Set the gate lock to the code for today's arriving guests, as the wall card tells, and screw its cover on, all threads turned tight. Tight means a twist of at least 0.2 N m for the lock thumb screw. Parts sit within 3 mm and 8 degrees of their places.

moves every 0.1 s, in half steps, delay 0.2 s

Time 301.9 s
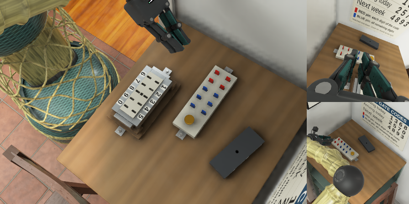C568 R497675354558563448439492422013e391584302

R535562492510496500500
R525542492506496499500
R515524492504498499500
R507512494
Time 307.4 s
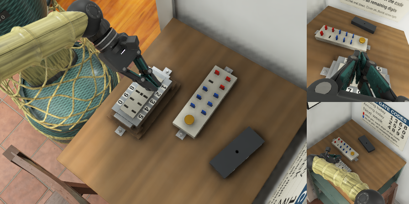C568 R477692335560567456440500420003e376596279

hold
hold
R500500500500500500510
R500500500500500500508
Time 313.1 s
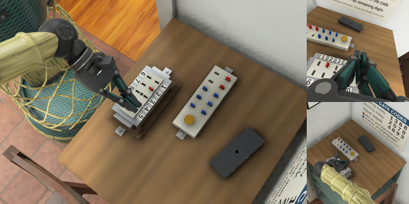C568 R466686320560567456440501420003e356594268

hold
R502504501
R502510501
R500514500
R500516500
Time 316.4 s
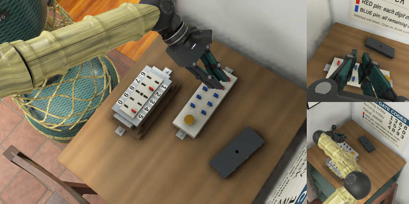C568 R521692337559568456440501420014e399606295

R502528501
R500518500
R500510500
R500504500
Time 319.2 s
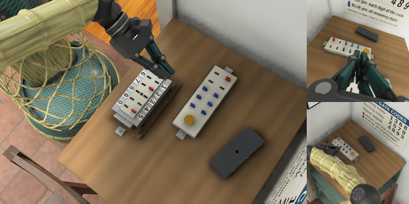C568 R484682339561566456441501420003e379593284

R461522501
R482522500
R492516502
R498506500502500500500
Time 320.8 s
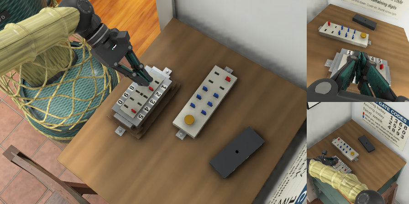C568 R472693339560567456440501420003e375596279

hold
hold
R500500500500500500510
R500500502500500500508
hold
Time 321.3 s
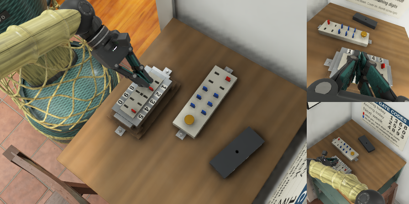C568 R472694339560567456440501420003e376597279

hold
R500498500
R500488500
R504478501
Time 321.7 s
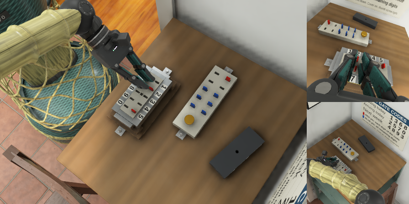C568 R472694340560567456440501420014e376597279

R523476503
R548478503
R573486505
R590492507
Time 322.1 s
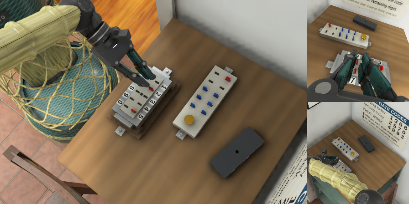C568 R474690340560567456440501420014e376595280

R597496510
R598498508
R598498508
R598500508
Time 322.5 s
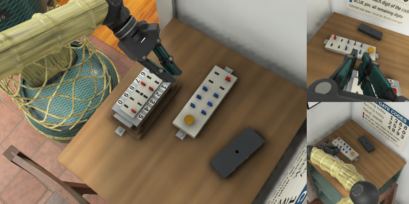C568 R492688341560567456440501420014e385597286

R598506508
R596512508
R584524507
R567534505
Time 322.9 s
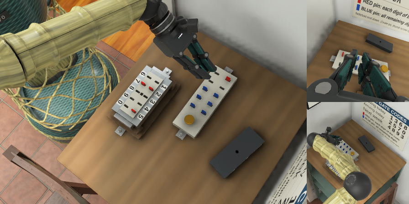C568 R514688342559567456440501420014e397603294

R542540504
R521538503
R506532501
R500524500e505506503
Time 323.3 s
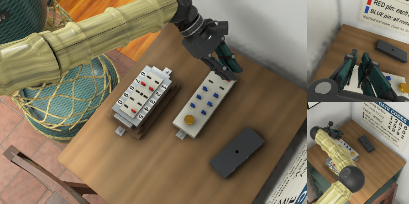C568 R529695344559568456440501420014e406611301

R498514500
R499506502
hold
hold
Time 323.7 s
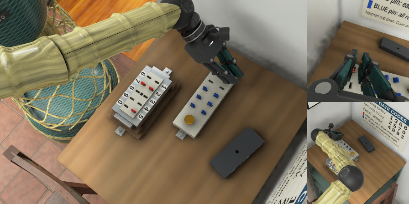C568 R530701344560567456440501420014e408614302

R500500500
R500500500498500500500
hold
R500500500500500500486
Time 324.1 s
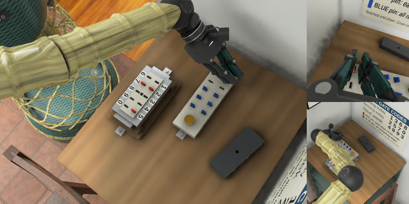C568 R530701344560567456440501420014e408614302

hold
hold
hold
R500498502
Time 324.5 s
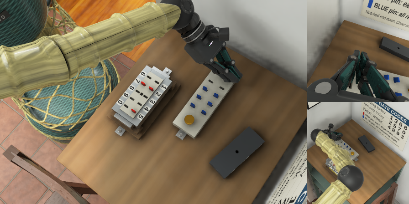C568 R530701344560567456440501420003e408614302

R500488502
R500476500
R498462500
R496450501
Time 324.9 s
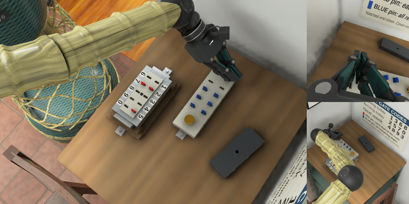C568 R530700344560567456440501420003e408613302

R483440496
R462438488
R438450480
R418470474
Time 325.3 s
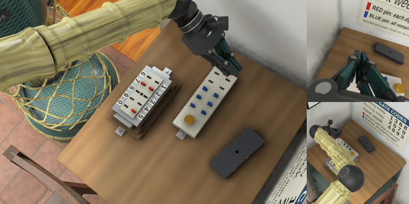C568 R527688343560567456440501420003e405607301

R409486472
R407494473
R405498473
R405502471
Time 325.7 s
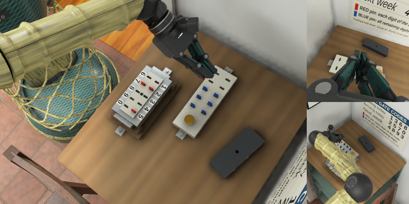C568 R509682338561566456441501420003e392599292

R405502471
R405502471
R405502473
R407502473
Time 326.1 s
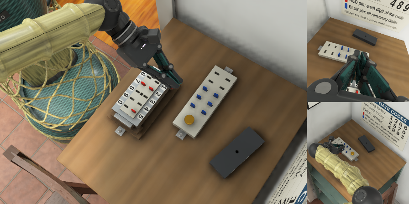C568 R488682332561566456441501420003e378594282

R414504473
R423508477
R438516482
R454520488
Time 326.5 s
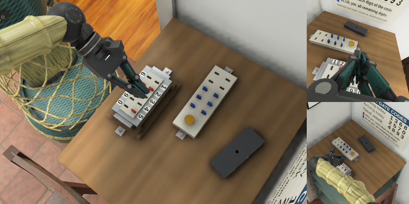C568 R469682326561566456441501420003e362591273

R476520493
R491516496
R498510499
R498504500
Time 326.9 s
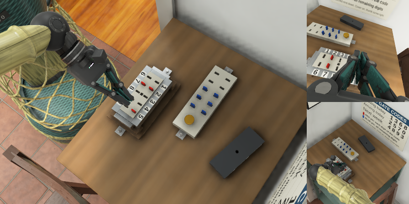C568 R460686324560567456440501420003e355592269

hold
hold
R502504500
R502510500
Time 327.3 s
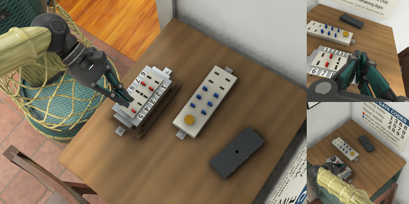C568 R460687324560567456440501420003e355593269

R500514502
R500516502
R500520500
R500522500
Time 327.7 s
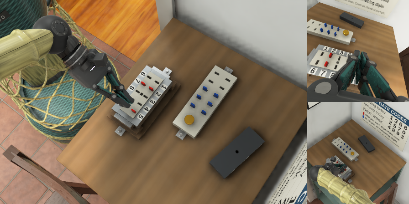C568 R460689324560567456440501420003e356594268

R500520500
R500514500
hold
R500502502
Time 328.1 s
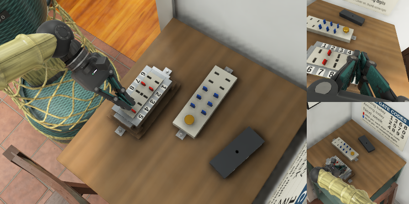C568 R460694324560567456440501420003e358597268

hold
hold
R500500500500500500510
R500500500500500500508
hold
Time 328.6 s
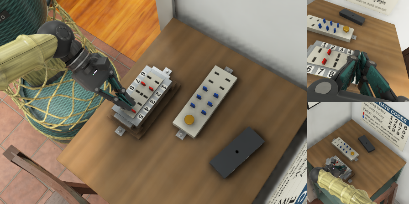C568 R460694324560567456440501420003e359598268

hold
R500494500
R500482500
R511476502
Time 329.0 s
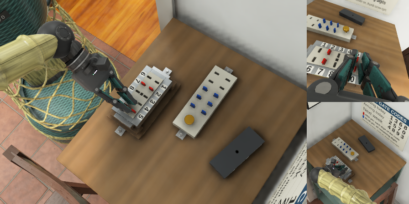C568 R460694324560567456440501420014e359598268

R533476502
R560482502500500502500
R581488503
R590494506
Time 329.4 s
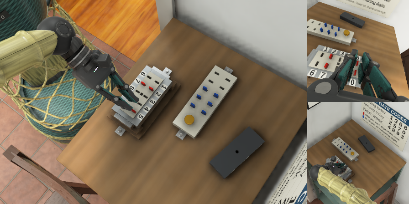C568 R463690324560567456440501420014e359595269

R593498503
R595502502502500500500
R596508504
R587518504500498500500
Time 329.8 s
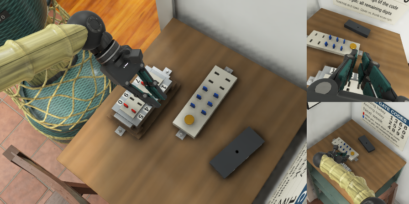C568 R482688324559568456440500420014e370597275

R571530504
R549536501500500500500
R527540500
R511536502
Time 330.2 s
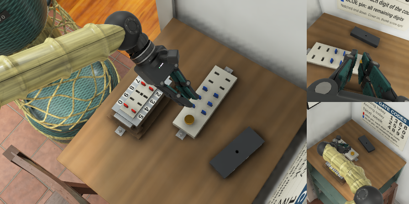C568 R501692325558569457440500420014e383602281

R502528501
R500518500
R500510500
hold
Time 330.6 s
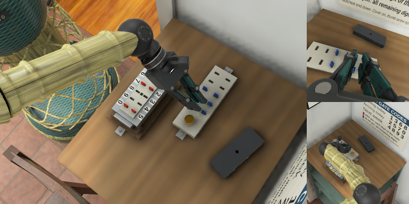C568 R505700325558569456440500420014e387608282

hold
hold
R500500500500500500486
hold
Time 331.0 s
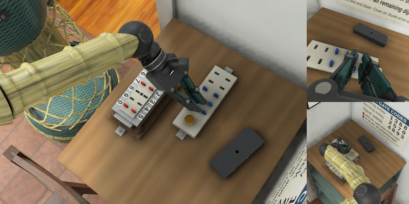C568 R505701325558569457440500420014e388609282

hold
hold
R500494502
R500484502
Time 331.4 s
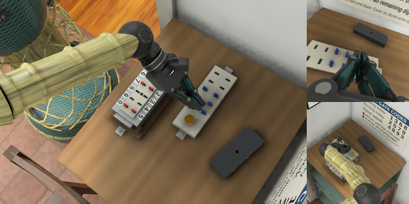C568 R505701325558569457440500420003e388609282

R498470500
R498456500
R493442504
R482434512
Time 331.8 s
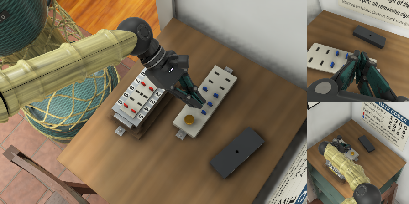C568 R505696325558568457440500420003e387607282

R463440525
R439460539500500500500
R429480546
R429496546
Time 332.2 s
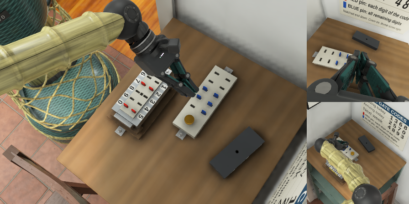C568 R499684329559568457440501420003e382598282

R440508541
R452518532
R470522519
R486520510
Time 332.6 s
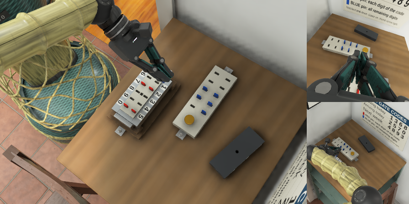C568 R484683338559568457440501420003e378593282

R495514505
hold
R500502500
hold
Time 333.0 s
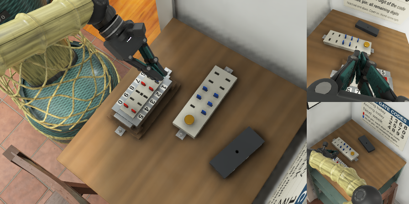C568 R481686340559568457440500420003e379594282

hold
R500504500
R500510500
R500514500
R500516500
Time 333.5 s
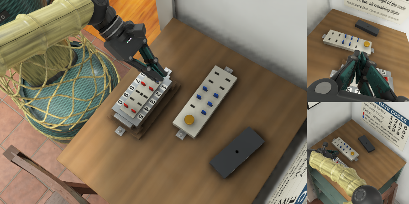C568 R481687340559568457440500420003e379595282

R500520500
R500522500
R500518500
R500514500
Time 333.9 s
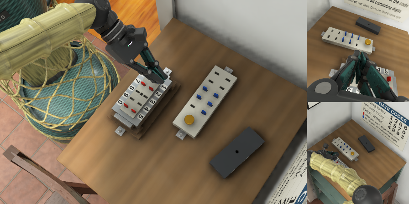C568 R481691340559568457440500420003e380597282

hold
hold
hold
R500500500500500500510
R500500500500500500508
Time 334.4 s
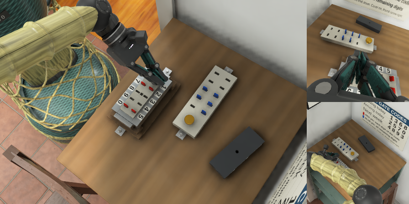C568 R481694340559568457440501420003e381599282

hold
hold
R500494502
R500482502
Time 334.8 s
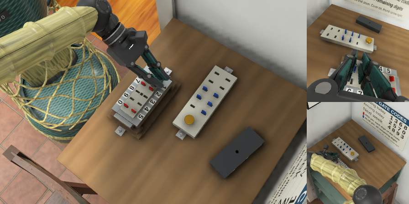C568 R481694340559568457440501420014e381599282

R510476498
R527476492
R550480484
R569488478
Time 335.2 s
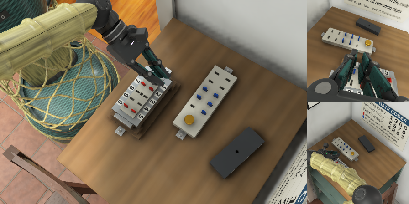C568 R483690340559568457440501420014e381597282

R580498475
R582506474500498498500
R571518477
R556532483
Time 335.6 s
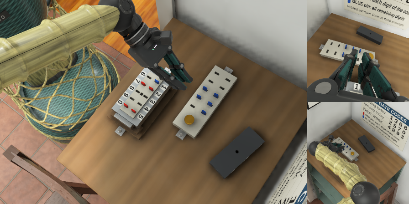C568 R498688335558569457440500420014e384599284

R537542489
R518542496
R506536499e514516505
R500526500e509510504
